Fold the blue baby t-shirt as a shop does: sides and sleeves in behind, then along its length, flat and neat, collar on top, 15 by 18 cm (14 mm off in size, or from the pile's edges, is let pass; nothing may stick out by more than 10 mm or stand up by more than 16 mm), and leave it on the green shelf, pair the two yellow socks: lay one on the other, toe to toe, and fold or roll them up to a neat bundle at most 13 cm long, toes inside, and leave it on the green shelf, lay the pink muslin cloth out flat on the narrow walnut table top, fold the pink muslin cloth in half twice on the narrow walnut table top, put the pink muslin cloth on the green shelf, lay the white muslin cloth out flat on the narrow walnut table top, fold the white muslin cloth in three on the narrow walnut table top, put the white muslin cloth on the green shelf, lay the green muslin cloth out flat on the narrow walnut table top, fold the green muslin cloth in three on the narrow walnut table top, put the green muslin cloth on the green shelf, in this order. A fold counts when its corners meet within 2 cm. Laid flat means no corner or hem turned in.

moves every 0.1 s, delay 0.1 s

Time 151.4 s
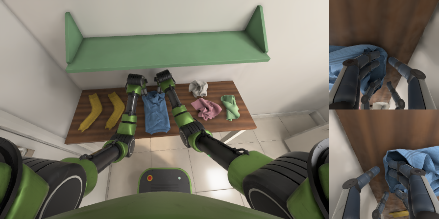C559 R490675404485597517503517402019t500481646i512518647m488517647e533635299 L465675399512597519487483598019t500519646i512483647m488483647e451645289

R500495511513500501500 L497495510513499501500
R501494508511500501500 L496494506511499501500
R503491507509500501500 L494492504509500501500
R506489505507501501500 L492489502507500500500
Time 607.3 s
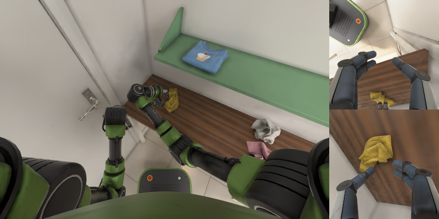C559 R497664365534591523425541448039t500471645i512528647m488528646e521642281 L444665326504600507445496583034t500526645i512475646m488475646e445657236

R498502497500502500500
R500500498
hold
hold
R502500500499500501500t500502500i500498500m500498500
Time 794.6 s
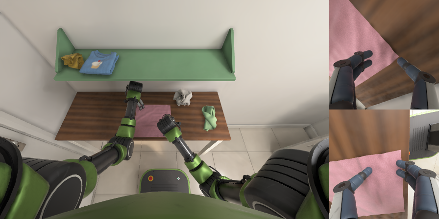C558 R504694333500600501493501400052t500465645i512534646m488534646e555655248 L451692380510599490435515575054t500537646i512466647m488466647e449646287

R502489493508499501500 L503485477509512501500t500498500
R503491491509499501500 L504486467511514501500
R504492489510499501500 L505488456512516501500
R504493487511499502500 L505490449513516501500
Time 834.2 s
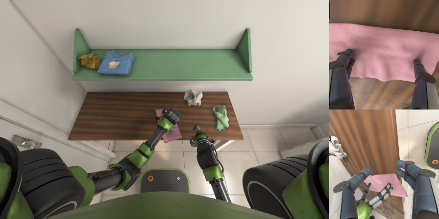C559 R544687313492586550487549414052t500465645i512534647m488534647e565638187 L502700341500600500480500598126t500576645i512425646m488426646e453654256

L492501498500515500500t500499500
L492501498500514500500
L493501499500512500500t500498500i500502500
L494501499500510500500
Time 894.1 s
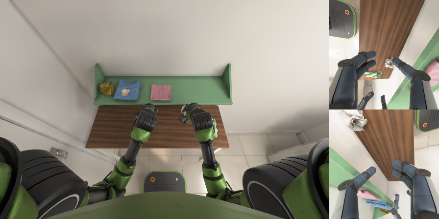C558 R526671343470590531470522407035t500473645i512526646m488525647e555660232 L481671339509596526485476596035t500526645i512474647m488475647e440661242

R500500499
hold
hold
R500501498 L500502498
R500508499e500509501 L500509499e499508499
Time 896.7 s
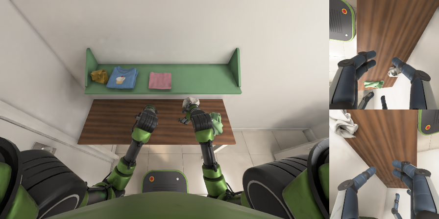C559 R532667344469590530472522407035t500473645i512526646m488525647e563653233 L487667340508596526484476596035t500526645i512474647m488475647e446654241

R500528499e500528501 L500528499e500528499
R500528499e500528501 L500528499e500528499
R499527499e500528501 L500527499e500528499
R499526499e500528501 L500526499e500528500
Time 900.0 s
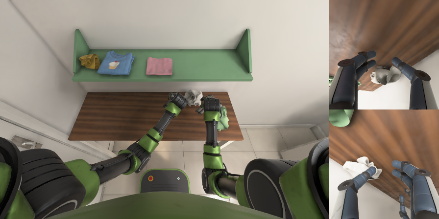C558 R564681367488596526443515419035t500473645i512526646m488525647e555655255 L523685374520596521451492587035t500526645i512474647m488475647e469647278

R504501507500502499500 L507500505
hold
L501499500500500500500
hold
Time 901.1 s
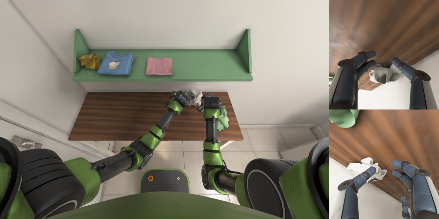C558 R565682369490596526441515420035t500473645i512526646m488525647e556655258 L525685375521596520450492586035t500526645i512474647m488475647e471645280

hold
L499500500500501500500t500492501i500509500m500509500
R499499499 L499500500501502501500t500489500i500513500m500513500
L500499501501505502500t500488500i500513500
L500499502502507503500t500496499i500504499m500504499
L502499504502509505500t500489496i500509497m500509497
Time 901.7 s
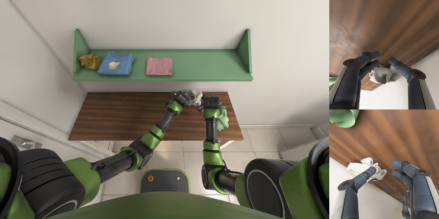C558 R565682369490596526441515420035t500473645i512526646m488525647e556655258 L525685376520596520453491588013t500516646i512486647m488486647e471645280

L503499506503511506500t500497499i500503499m500503499
L505498508503514507500t500492497i500507498m500507498
L506499509504516507500t500491496i500508497m500509497
L507499511504517508500t500502501i500499500m500499500
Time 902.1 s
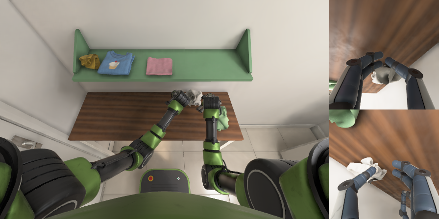C558 R565682369490596526441515420035t500473645i512526646m488525647e556655258 L526685378516596521465486593001t500509643i512491645m488491645e472645282

L508498513505517508500t500505503i500496502m500495502
L509498515504517508500i500494503
L510499516504517508500t500504502m500496502
L511499518504517508500
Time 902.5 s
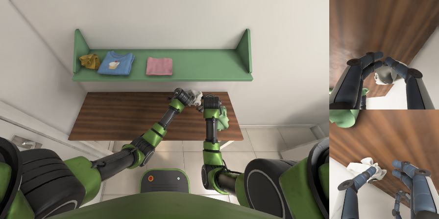C558 R565682369490596526441515420035t500473645i512526646m488525647e556655257 L529685383511597522487479597007t500512645i512489646m488488646e474643284

L511499519505517508500
L512499519505517508500
L512499519504517508500
L513501520503514506500
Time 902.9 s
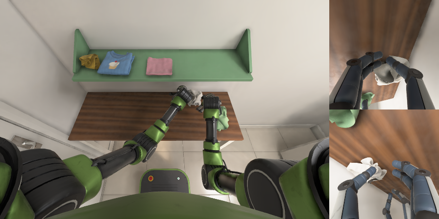C558 R565682369490596526441515420035t500473645i512526646m488525647e556655257 L533685388507597525505475597008t500513645i512488647m488488647e477639289

L514503522503510504500
L515508523502506502500
L515512523
L513513521
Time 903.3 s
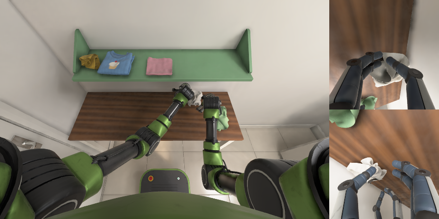C558 R565682369490596526441515420035t500473645i512526646m488525647e556655257 L537687396505596527517473595008t500513645i512488647m488488647e481633295

L511512517
L509509513
L506506509
L503503505
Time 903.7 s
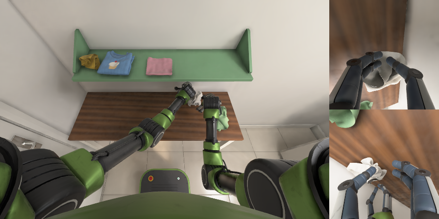C558 R565682369490596526441515420035t500473645i512526646m488525647e555655257 L541691402505596527517473595008t500513645i512488647m488488647e485626301

L501501501
hold
hold
hold
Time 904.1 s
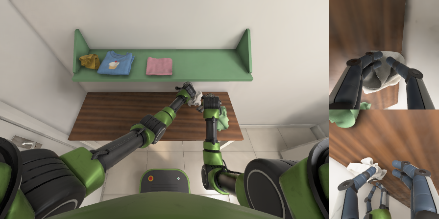C558 R565682369490596526441515420035t500473645i512526646m488525647e555655257 L542692402505596527517473595008t500513645i512488647m488488647e486625302

L500499499500500499500
L501499499500500497500
L502500499500500494500
L503501498499500491500
L504504498499499488500
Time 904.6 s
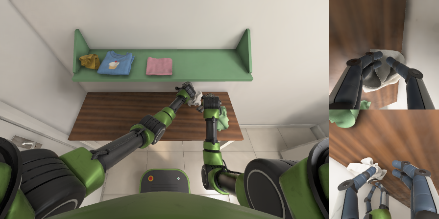C558 R565682369490596526441515420035t500473645i512526646m488525647e555655257 L543692402511596526516472595008t500513645i512488647m488488647e485626302

L504507498499499487500
L502509498499499488500
L501510499499500491500
L499511499500500494500
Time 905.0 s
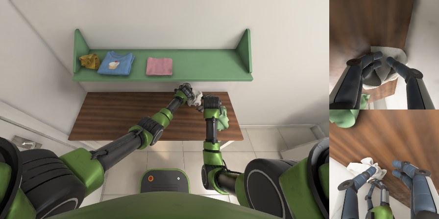C558 R565682369490596526441515420035t500473645i512526646m488525647e556655257 L545695402522594525512472595008t500513645i512488647m488488647e483627301

L499511498
L499509498
L499507498
L498504498
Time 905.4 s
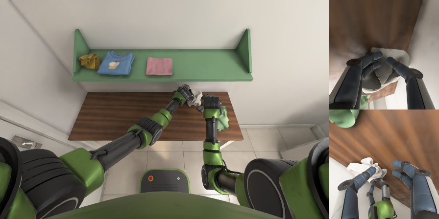C558 R565682369490596526441515420035t500473645i512526646m488525647e556655257 L545698402524594526511471595008t500513645i512489646m488488647e482627302

L495502497
L492501496
L488500494i500498501
L485500491
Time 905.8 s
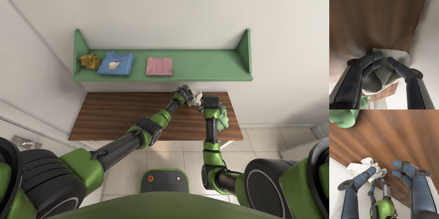C558 R565682369490596526441515420035t500473645i512526646m488525647e555655257 L543698402524594526511471595007t500513645i512490646m488488647e481629301

L481499489i500496501
L478500487
L475500486i500496501
L474500485i500496502
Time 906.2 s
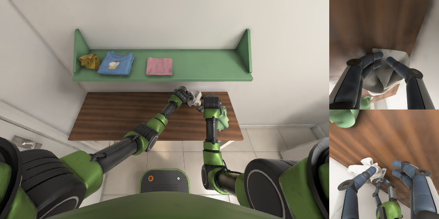C558 R565682369490596526441515420035t500473645i512526646m488525647e556655257 L537698398524594526511471595008t500513645i512490646m488488647e476636295

L474500485
L474500484i500495502
L474500484499499500500
L474500484499498500500
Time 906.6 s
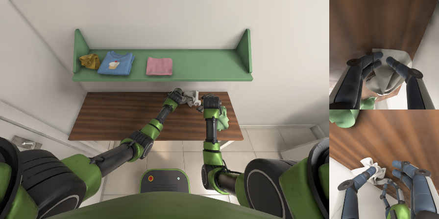C558 R565682369490596526441515420035t500473645i512526646m488525647e556655258 L529698394524594526511471595008t500513645i512489646m488488647e470642288

L475500484499498500500i500495502
L475501483499497499500
L475501483499497499500
L474501483499497499500
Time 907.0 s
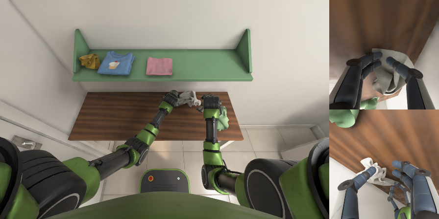C558 R565682369490596526441515420035t500473645i512526646m488525647e556655258 L522698389524594526508472596008t500513645i512489646m488488647e465646282

L475501483499497499500i500495502
L475501482499497499500
L475501482499497500500
L476501483499497500500
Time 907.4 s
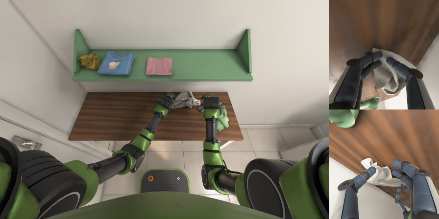C559 R565682368489596526442515420035t500473645i512526646m488525647e556655257 L512698382524594526503473596008t500513645i512489646m488488647e460650274

L479501484
L482501486499498499500
L485501488
L488501491i500494502
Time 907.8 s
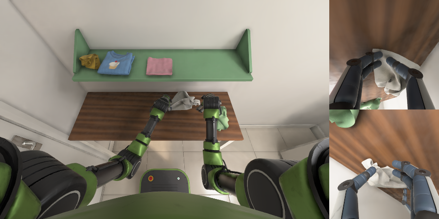C559 R562683366490596526442515420035t500473645i512526646m488525647e553657255 L505700376525594526501473596008t500513645i512489646m488488647e454653267

L491501493500499500500
hold
hold
hold
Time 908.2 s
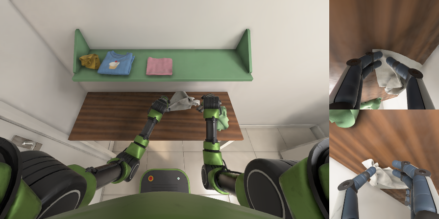C559 R562683366490596526442515420035t500473645i512526646m488525647e553657255 L503700375524593526501473596008t500513645i512488647m488488647e453654265

hold
R497500500500499500500t500503500i500498500m500497500
R494500501500497499500t500511500i500490500m500488500
R490501502501495498500t500512500i500489500m500487500
R485501503501492498500t500511500i500488500m500492500 Li500494502
R480503504501490497500t500505500i500495500m500494499
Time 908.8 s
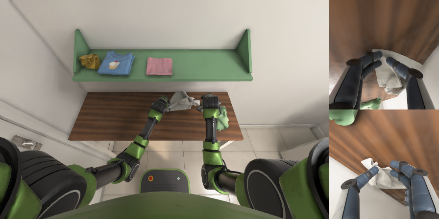C559 R562683369490596526446516417014t500484646i512516646m488515647e556655257 L506698377524593526500473596008t500513645i512488647m488488647e456653267

R476504506502487497500t500501500i500499500m500498500
R473506508502485496500t500504498i500498499m500495498
R471507510502483495500t500501500i500498500m500499500
R470509511502481495500t500503499i500498499m500498499
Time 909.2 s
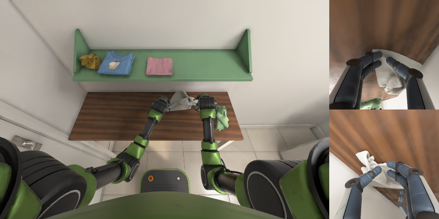C559 R553685369490596526457519412008t500487645i512514646m488512646e552656255 L503700375524593526501473596008t500513645i512488647m488488647e453654265

R470510512502481495500t500505498i500496499m500497499
R471512512502482496500t500499500i500499500m500501500
R471512513502484496500t500498501i500500501m500501501
R471514515502489497500
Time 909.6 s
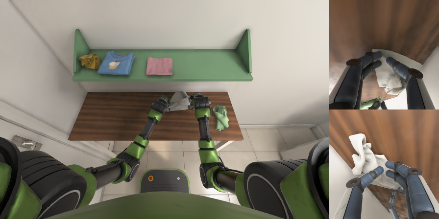C559 R544689373490596525477522405004t500490644i512511646m488510646e551656258 L503700375524593526501473596008t500513645i512488647m488488647e453654265

R471516516
R476517515
R482518511
R489517506 Li500494502
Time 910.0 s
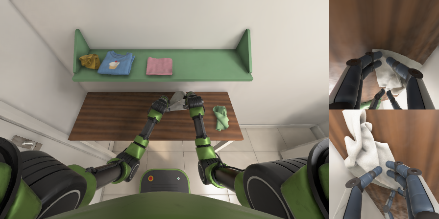C559 R535694378490596526485524404007t500487645i512512647m488512647e550655262 L503700375524593526501473596008t500513645i512488647m488488647e453654265

R494516502
R498513500
R500511499
hold
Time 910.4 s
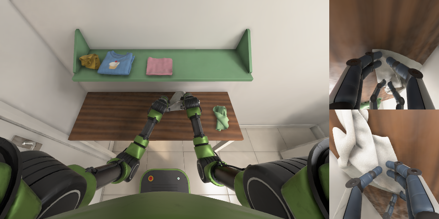C558 R536698384490596526483524404007t500487645i512512647m488512647e550654267 L506699380525593525502473596008t500513645i512488647m488488647e454653271

hold
hold
R499501498 L498501497
R498501496 L497501495
